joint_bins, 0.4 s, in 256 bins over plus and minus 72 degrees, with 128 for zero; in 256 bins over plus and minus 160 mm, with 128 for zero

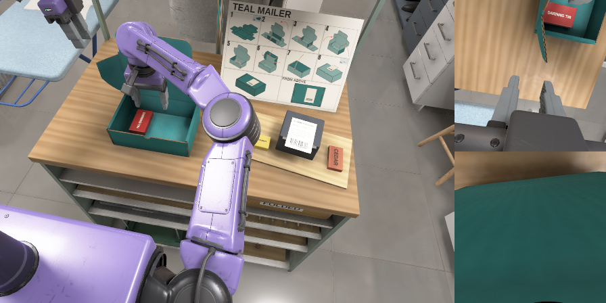R joints 109 5 73 64 -35 -102 81, 561 20 118, 1 0 -100, 10 -99 0, 69. L joints 114 29 80 53 -22 -124 -18, 622 213 252, 1 -18 -98, -100 -3 0, 30. Torso joints 664. Camera 13 -270 749, 56 6 -83, 18 -98 6

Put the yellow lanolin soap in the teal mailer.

129 165 130 157 121 124 106 198 128 128 128 128 128 128 128 83 129
